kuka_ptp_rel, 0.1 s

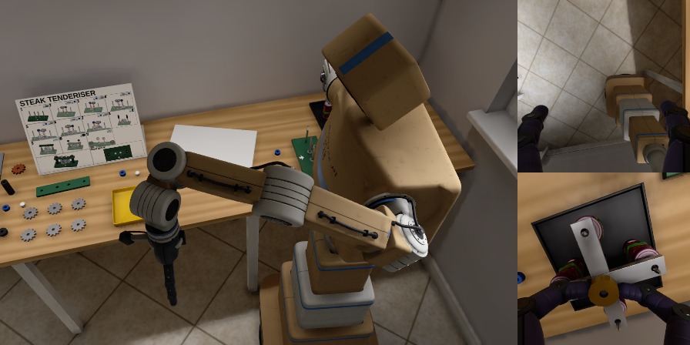R joints -12 31 127 66 -39 -100 -72, -137 -691 120, 1 0 -100, 98 -18 1, 27, tips 0 -22 129, 0 21 130. L joints 129 1 -147 48 -84 64 -151, 482 256 489, 0 0 -100, 0 -100 0, 126, tips 0 75 146, 0 -74 147. Torso joints 660. Base. Camera 347 701 1336, -6 -63 -77, -100 8 1

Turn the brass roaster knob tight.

R: PTP_REL {A1 0.32, A2 -0.65, A3 -1.76, A4 1.08, A5 5.81, A6 0.06, A7 8.13}
R: GRIP(12.1)
L: PTP_REL {A1 0.01, A2 0.04, A3 0.05, A4 0.03, A5 -0.02, A6 -0.05, A7 -0.01}
